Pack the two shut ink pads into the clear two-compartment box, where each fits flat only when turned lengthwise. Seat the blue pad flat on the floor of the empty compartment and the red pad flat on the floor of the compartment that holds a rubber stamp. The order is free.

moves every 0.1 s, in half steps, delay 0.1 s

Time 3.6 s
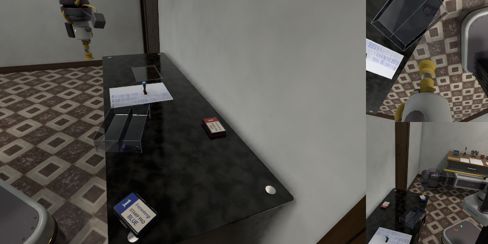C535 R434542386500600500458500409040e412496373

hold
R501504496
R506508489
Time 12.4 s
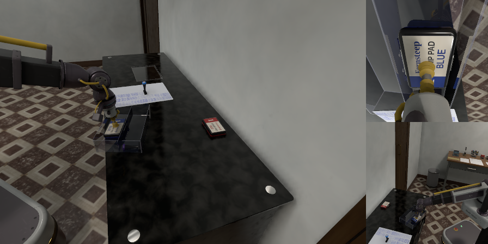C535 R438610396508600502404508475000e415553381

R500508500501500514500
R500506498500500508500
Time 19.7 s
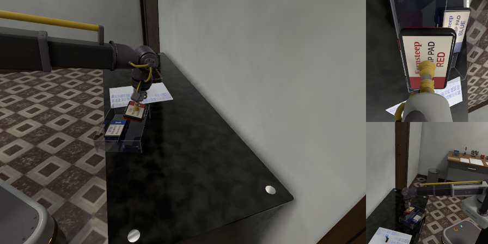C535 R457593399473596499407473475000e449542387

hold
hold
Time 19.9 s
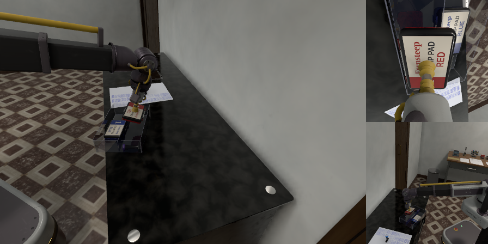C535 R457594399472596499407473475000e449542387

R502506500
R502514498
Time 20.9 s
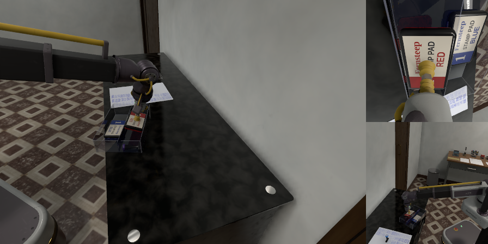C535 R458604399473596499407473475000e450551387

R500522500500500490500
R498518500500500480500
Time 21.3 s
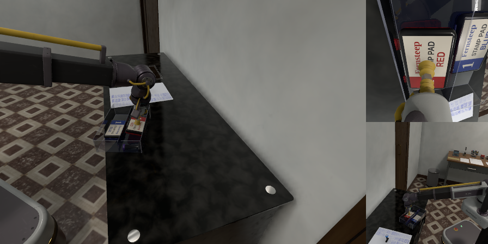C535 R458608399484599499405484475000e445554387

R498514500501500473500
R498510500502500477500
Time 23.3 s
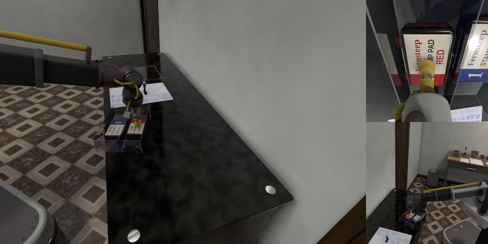C535 R457607399500600500403500475040e437552386

R500408500
R500398500
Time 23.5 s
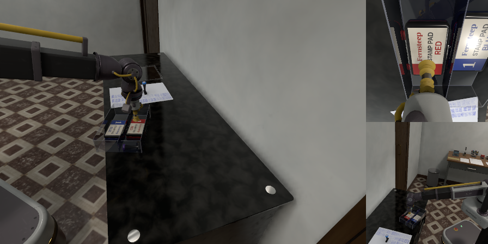C535 R457598399500600500403500475040e437544386

R500402498
R500414498
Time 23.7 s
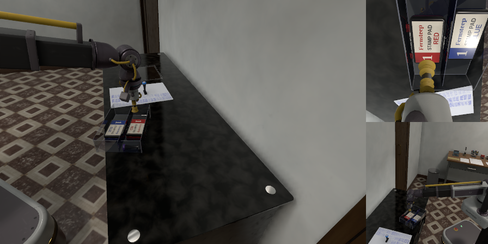C535 R457588399500600500403500475040e436535386

R500440500
R500462500
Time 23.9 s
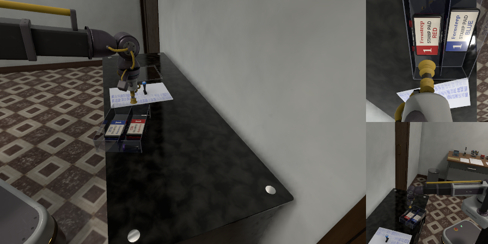C535 R457581399500600500403500475040e436529386

R500484500
R500494500
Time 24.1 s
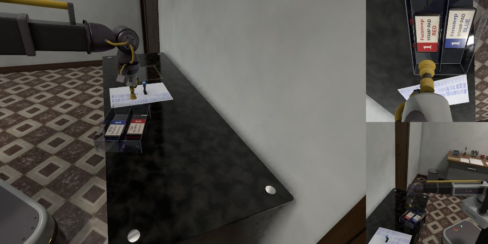C535 R457579399500600500403500475040e436528386

hold
hold
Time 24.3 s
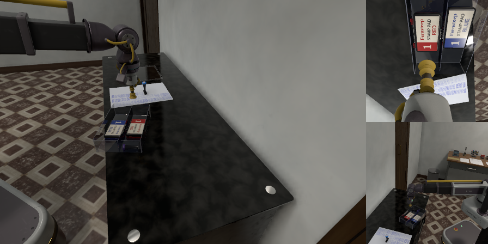C535 R457579399500600500403500475040e436527386

hold
hold
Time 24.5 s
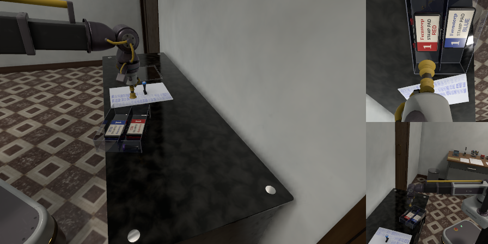C535 R457579399500600500403500475040e436527386

hold
hold
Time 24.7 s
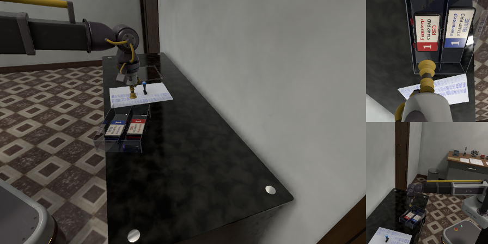C535 R457579399500600500403500475040e436528386

hold
hold
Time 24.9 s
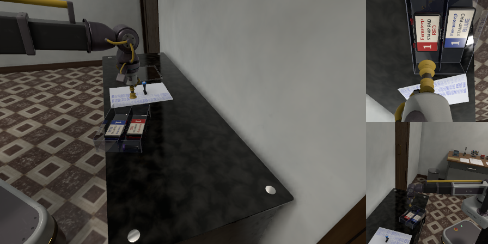C535 R457579399500600500403500475040e436528386

done
